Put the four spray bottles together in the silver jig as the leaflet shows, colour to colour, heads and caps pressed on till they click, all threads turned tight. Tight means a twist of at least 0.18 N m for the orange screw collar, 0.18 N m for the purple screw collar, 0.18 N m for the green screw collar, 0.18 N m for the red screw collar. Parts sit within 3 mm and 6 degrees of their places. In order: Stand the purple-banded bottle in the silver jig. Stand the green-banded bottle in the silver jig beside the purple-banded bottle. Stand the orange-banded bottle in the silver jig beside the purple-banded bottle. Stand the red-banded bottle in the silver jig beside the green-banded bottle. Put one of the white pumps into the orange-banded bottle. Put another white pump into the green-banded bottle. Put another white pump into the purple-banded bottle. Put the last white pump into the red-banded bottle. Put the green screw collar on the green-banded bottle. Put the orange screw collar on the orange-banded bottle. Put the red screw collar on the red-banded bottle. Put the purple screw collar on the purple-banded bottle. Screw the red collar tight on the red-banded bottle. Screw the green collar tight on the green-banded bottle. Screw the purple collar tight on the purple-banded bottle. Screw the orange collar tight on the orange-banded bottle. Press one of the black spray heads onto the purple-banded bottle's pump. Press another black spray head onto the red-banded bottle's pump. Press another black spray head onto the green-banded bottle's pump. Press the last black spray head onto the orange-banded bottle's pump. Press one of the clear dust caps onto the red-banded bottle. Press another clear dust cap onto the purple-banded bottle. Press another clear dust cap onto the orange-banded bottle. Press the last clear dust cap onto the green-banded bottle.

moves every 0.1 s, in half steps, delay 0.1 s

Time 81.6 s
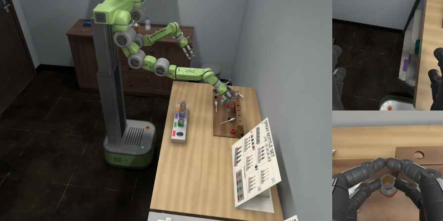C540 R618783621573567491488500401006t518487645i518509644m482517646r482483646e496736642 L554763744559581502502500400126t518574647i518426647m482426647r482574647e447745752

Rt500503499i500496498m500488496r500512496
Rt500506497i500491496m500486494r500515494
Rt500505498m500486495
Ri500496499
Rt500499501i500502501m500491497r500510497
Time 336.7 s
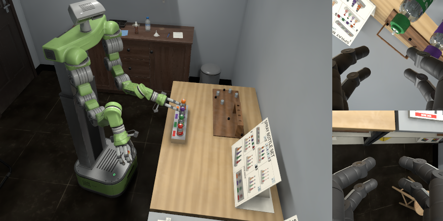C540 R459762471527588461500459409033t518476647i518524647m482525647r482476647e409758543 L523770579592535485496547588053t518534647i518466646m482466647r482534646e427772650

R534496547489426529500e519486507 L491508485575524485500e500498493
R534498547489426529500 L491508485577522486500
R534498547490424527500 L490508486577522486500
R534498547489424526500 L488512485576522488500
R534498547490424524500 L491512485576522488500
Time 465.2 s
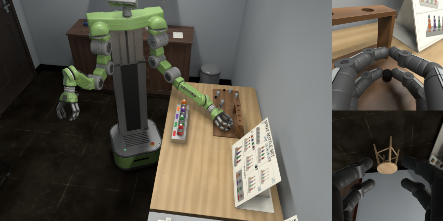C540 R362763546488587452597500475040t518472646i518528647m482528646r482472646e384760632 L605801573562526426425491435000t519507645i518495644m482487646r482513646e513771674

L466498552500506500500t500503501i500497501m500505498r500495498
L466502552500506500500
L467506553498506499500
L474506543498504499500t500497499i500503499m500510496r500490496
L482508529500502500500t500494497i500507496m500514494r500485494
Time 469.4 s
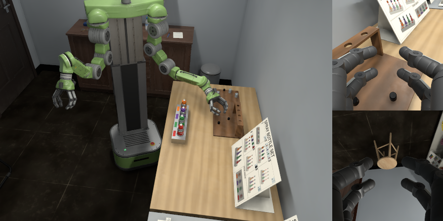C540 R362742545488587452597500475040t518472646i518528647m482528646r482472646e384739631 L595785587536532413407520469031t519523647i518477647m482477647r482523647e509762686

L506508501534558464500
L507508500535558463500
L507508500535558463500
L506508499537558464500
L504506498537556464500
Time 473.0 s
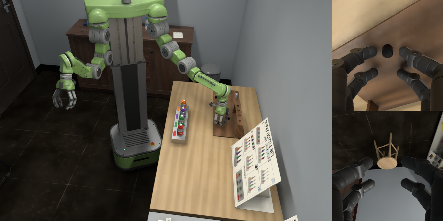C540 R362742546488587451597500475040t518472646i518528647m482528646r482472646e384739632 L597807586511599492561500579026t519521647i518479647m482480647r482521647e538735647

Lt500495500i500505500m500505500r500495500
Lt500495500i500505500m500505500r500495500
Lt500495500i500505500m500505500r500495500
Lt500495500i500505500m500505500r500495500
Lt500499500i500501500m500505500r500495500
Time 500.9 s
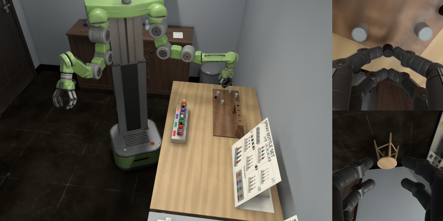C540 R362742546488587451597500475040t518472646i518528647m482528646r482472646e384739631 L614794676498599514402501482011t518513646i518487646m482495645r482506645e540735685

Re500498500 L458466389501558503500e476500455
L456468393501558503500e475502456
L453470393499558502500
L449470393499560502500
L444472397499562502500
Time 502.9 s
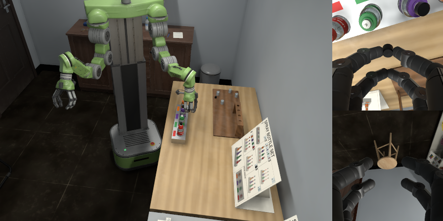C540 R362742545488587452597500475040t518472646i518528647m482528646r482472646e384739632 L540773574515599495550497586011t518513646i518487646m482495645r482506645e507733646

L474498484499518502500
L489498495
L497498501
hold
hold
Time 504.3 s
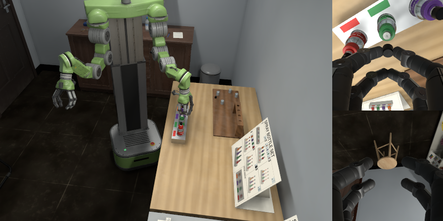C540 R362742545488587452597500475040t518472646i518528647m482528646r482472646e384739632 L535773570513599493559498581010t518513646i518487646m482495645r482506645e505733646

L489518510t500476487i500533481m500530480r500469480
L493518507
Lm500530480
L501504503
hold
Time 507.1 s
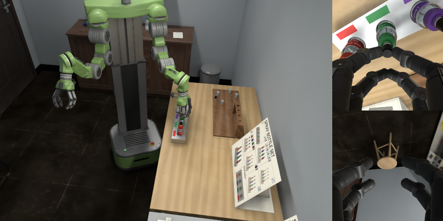C540 R362742546488587451597500475040t518472646i518528647m482528646r482472646e384739632 L533778572513599493559498581009t518512645i518487646m482496645r482505645e504736648

L502500501
Lt500481491i500530484m500527483r500474484
Lt500493497i500511496m500510495r500490495
Lt500501500i500499500m500499500r500501500
Lt500501500i500499500m500499500r500501500
Lt500501500i500499500m500499500r500501500
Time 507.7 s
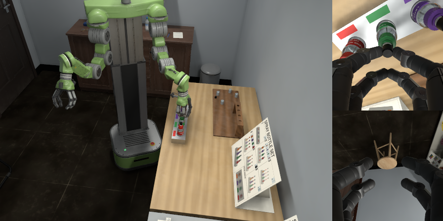C540 R362742545488587452597500475040t518472646i518528647m482528646r482472646e384739632 L533778572513599493559498581012t518513646i518486646m482495646r482506645e504736648

Lt500502500i500499500m500499500r500501500
Lt500506500i500495500m500493500r500507500
Lt500511500i500491499m500486500r500513500
Lt500508501i500493500m500486501r500512501
Lt500503501i500497500r500509501
L501496503t500499501
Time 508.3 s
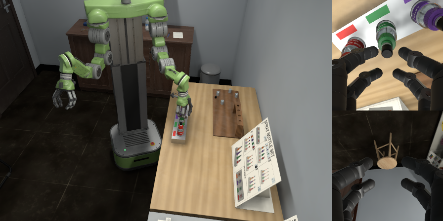C540 R362742545488587452597500475040t518472646i518528647m482528646r482472646e384739632 L534778572513599493559498581031t518524646i518477646m482481646r482519646e504736648

L501484503t500498500
L501468503t500499500
L499446502
L499430502
L501438503
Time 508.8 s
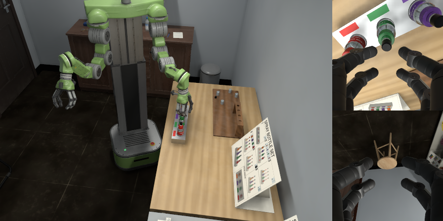C540 R362742545488587452597500475040t518472646i518528647m482528646r482472646e384739632 L533770571513599493559498580029t518522647i518477646m482478647r482522646e505730647

L501458503
L501480503
hold
hold
hold
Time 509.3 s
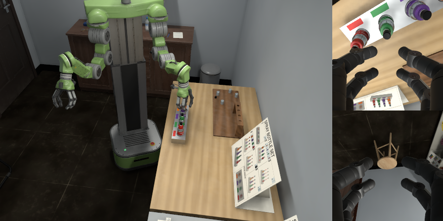C540 R362742545488587452597500475040t518472646i518528647m482528646r482472646e384739632 L533762571513599493559498580029t518522647i518477646m482478647r482522646e505726646

L501498503 B500500505
B499499519
B498497537
B498496550
B498496554
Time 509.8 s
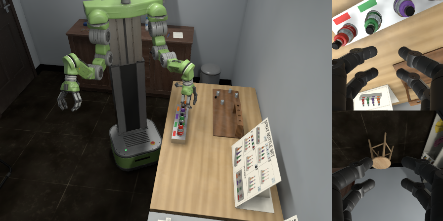C540 R376742539493587451599499485040t518472646i518528647m482528646r482472646e390739627 L545762582514599495551497586029t518522647i518477646m482478647r482522646e509726653

B499497550
B499497538
B499498518
hold
hold
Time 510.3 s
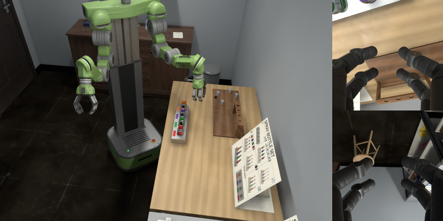C540 R394742534498587450600500496040t518472646i518528647m482528646r482472646e398739623 L557762595514599496541498591029t518522647i518477646m482478647r482522646e513726662

hold
hold
hold
L511504516500506500500t500501500m500499500r500501500
L521510534500516500500
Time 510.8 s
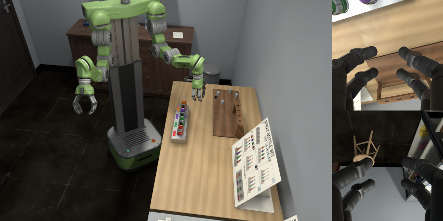C540 R394742534498587450600500496040t518472646i518528647m482528646r482472646e398739623 L557762595514599496542498591029t518522647i518477646m482478647r482522646e513726662

L539518559499528502500
L553526578499538502500
L563534588499544502500
L567538593500546500500
L565544592502546501500
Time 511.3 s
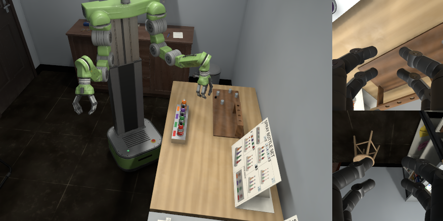C540 R394742534498587450600499496040t518472646i518528647m482528646r482472646e398739623 L572770616511599490572499570030t518523647i518477646m482477647r482523647e518737676

L563548588502544501500
L561552587500544500500
L560554586500544500500
L558558585500542500500
L559560583500540500500
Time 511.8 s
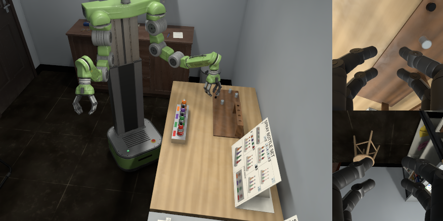C540 R394742534498587450600500496040t518472646i518528647m482528646r482472646e398739623 L589785639505599487594500535030t518523647i518477646m482477647r482523647e524747687

L554558576500538500500
L548554567500534500500
L535540550501526498500
L520522531501516498500
Re501498498 L508508514e506512501
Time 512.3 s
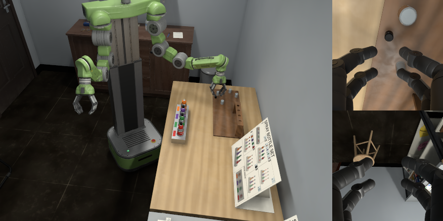C540 R394742534498587450600500496040t518472646i518528647m482528646r482472646e398739623 L600797654500599486600501509030t518523647i518477646m482477647r482523647e530752692

L500502504501502498500
hold
hold
L497498501
hold
L496506502
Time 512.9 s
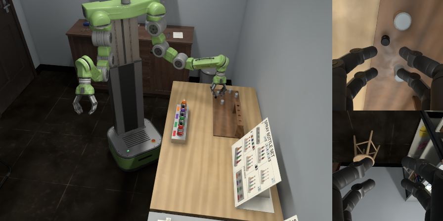C540 R394742534498587450600500496040t518472646i518528647m482528646r482472646e398739623 L600798655501599487600500507030t518523647i518477646m482477647r482523647e530753693

L493518503
L492528502
L494532501e491504504
L499528502e494502501
L499522502
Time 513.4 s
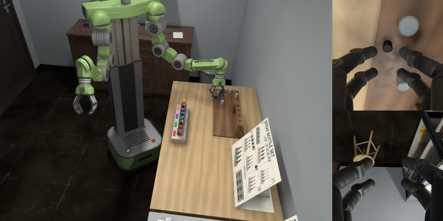C540 R394742534498587450600500496040t518472646i518528647m482528646r482472646e398738623 L599804655500599487600500507030t518523647i518477646m482477647r482523647e529755693

L499512502
L499502502
hold
hold
Lt500494500i500504500m500505500r500495500
hold
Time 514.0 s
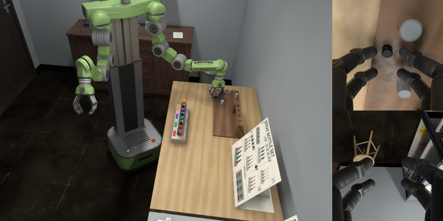C540 R394742534498587450600500496040t518472646i518528647m482528646r482472646e398738623 L599807655501599487600500507028t518522647i518478646m482478647r482522647e529756693

Lt500494500i500504500m500505500r500495500
Lt500494500i500504500m500505500r500495500
Lt500495500i500504500m500505500r500495500
Lt500495500i500504500m500505500r500495500
Lt500494500i500504500m500506500r500495500
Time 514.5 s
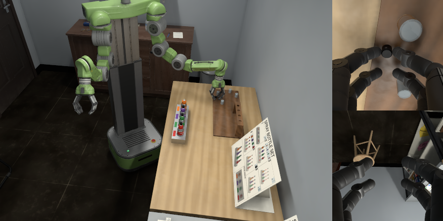C540 R394742534498587450600500496040t518472646i518528647m482528646r482472646e398738623 L599807655501599487600500507014t518513647i518483646m482485647r482515647e529756693

Lt500499500i500499500m500506500r500495500
Lm500506500r500495500
Lt500501499m500506500r500495500
Lm500505500r500495500
Lt500497499i500503499m500503499r500498499
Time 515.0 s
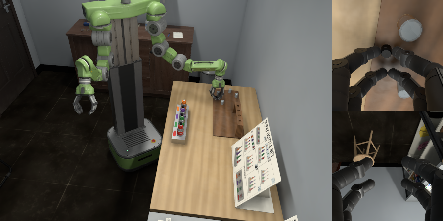C540 R394742534498587450600500496040t518472646i518528647m482528646r482472646e398738623 L599807655501599487600500507015t518513647i518482647m482493647r482508647e529756693

Lt500493497i500508497m500507495r500493496
Lt500489496i500514495m500513493r500488493
Lt500489495i500516494m500514492r500486493
Lt500490496m500513494
hold
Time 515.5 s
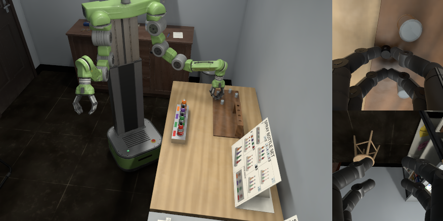C540 R394742534498587450600500496040t518472646i518528647m482528646r482472646e398738623 L599807655501599487600500507010t518510646i518484646m482495646r482506645e529756693

hold
Li500514495
hold
L497498501
hold
L498498499
hold
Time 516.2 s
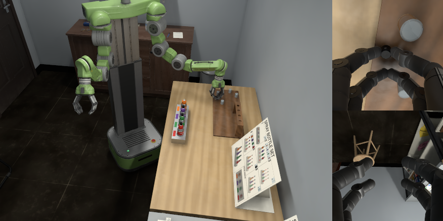C540 R394742534498587450600500496040t518472646i518528647m482528646r482472646e398738623 L599807655501599487600500507010t518510646i518484646m482495646r482506645e528756693

hold
Lt500493497i500511496m500510495r500490496
Lt500497499i500504499m500503499r500497499
Lt500501500i500499500m500499500r500501500
Lt500501500i500499500m500499500r500501500
Lt500502500i500498500m500498500r500502500
Lt500502500i500498500m500498500r500502500
Lt500505500i500495500m500493500r500507500
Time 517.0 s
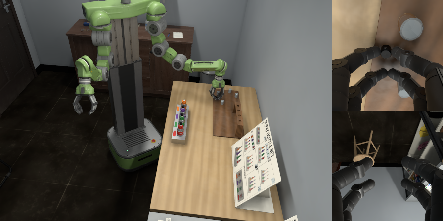C540 R394742534498587450600500496040t518472646i518528647m482528646r482472646e398738623 L599807655501599487600500507015t518513647i518482646m482493646r482509646e528756693

Lt500508500i500492500m500487500r500511500
Li500495500r500511500
Li500498500m500492501
Li500502500r500504501
Li500503500m500498500
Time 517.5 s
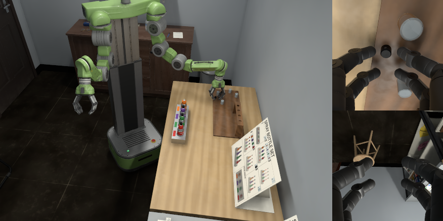C540 R394742534498587450600500496040t518472646i518528647m482528646r482472646e398738623 L599807655501599487600500507030t518521647i518475646m482480647r482520646e528756693

hold
L496498500m500499500
L492498497t500497500i500502500m500503500r500497500
Lt500495500i500505500m500505500r500494500
Lt500495500
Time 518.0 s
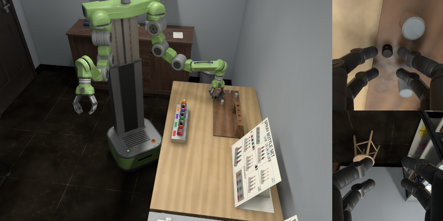C540 R394742534498587450600500496040t518472646i518528647m482528646r482472646e398738623 L598807654501599487600500507025t518519647i518479646m482480647r482520647e528756693

Lt500495500i500505500m500505500r500494500
Lt500495500i500505500m500505500r500494500
Lt500495500i500505500m500505500r500494500
Lt500499500i500501500m500505500r500494500
Lm500505500r500494500
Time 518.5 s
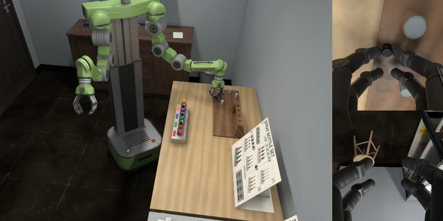C540 R394742534498587450600500496040t518472646i518528647m482528646r482472646e398738623 L598807654501599487600500507013t518513647i518484647m482487647r482512647e528756693

L499500502t500501499i500500499m500505500r500494499
Lm500505500r500495500
Lt500499500i500501500m500503500r500499500
Lt500495498i500507498m500505497r500494497
Lt500491497i500513496m500510494r500489494
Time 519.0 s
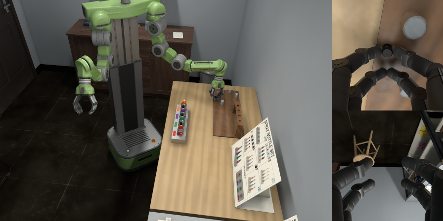C540 R394742534498587450600500496040t518472646i518528647m482528646r482472646e398738623 L598807654501599487600500507013t518513646i518484647m482493647r482506647e528756693

Lt500489496i500516494m500514493r500485492
hold
Lm500513494
hold
hold
L499484502
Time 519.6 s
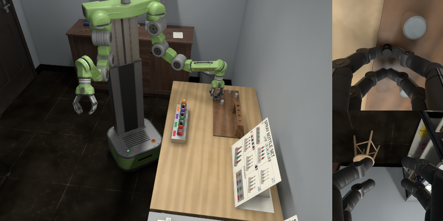C540 R394742534498587450600500496040t518472646i518528647m482528646r482472646e398738623 L598807654501599487600500507011t518512646i518486646m482494646r482505646e528756693

L497466501
L488446493
L474432484500504500500
L452428468500508500500
L429430451499510502500
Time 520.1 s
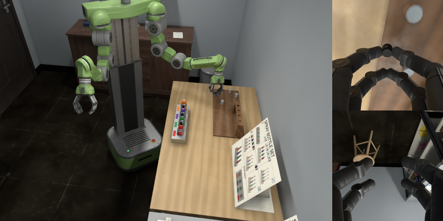C540 R394742534498587450600500496040t518472646i518528647m482528646r482472646e398738623 L593793650501599486600499504011t518512646i518486646m482494646r482505646e526752692

L415434443501510503500
L414440442501512503500
L410446440501512503500
L410452437501512503500
L408460436501514503500
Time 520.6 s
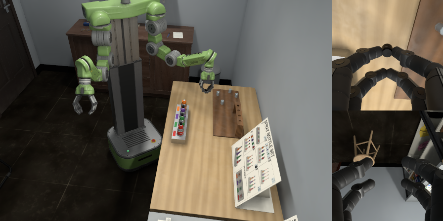C540 R394742534498587450600500496040t518472646i518528647m482528646r482472646e398738623 L572778636500599487600499495011t518512646i518486646m482494646r482505646e517746689

L405468437501514503500
Re501502498 L402478435501514503500e462464486
L402486435501514503500e467474482
L405494437499514502500e473492476
L412502441499512502500e477502476
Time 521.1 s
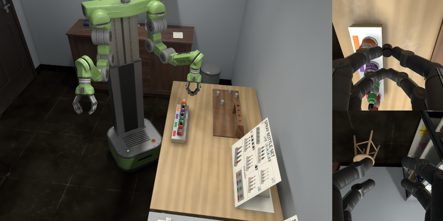C540 R394742534498587450600500496040t518472646i518528647m482528646r482472646e398739623 L544772616498599488598500481011t518512646i518486646m482494646r482505646e505738683

L435502457499508502500e484500481
L459502475499506502500e491500488
L481500488e498500492
Le500500496
hold
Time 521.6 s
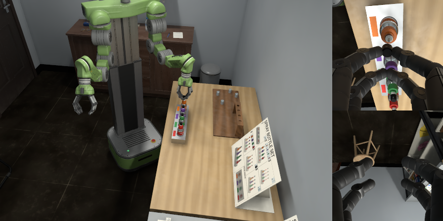C540 R394742534498587450600500496040t518472646i518528647m482528646r482472646e398739623 L533772609497599488597500477011t518512646i518486646m482494646r482505646e502738680

hold
hold
hold
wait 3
L505508508496500500500t500484492i500523489m500521488r500478487
L507516511491500499500t500477487i500533481m500530480r500469479
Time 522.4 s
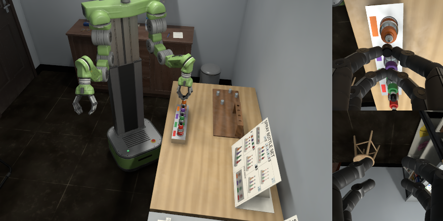C540 R394742534498587450600500496040t518472646i518528647m482528646r482472646e398739623 L534773609497599486597500476010t518512646i518486646m482494646r482504646e502739681

L504518512493500500500m500531480r500469479
L502516508496500500500t500477488i500533481m500531480r500469479
hold
L501502503i500534481
hold
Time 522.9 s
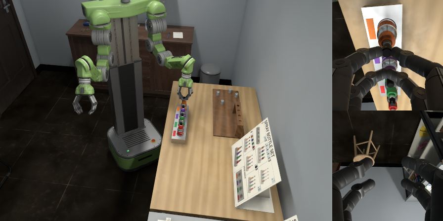C540 R394742534498587450600500496040t518472646i518528647m482528646r482472646e398739623 L535776610497598483597499476009t518511646i518486646m482494645r482504645e502743684

hold
L501504503t500476487i500536479m500532478r500467477
L501508503t500475486i500537478m500534477r500466476
L499510502i500537477m500534476r500466475
L499512502
L501514503
